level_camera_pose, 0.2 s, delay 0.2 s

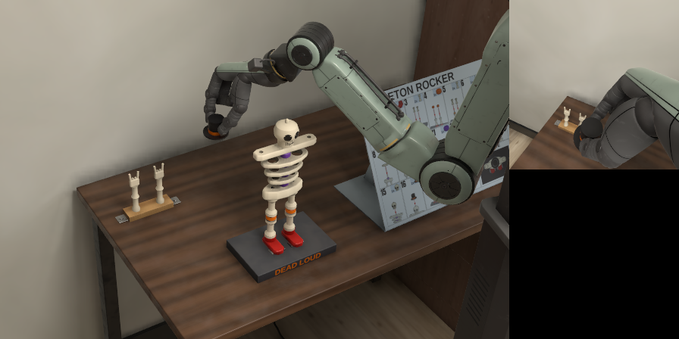R -43 910 1387, -36 91 -20, -57 -5 82, 13, tips 19 34 148, 20 78 150, 8 54 75, -14 51 67. Base. Camera 1216, 2 60 80, 100 -3 0
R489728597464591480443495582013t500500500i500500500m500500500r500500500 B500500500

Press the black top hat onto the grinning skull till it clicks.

R506712595471591470424497564000t503515497i502485496m500499501
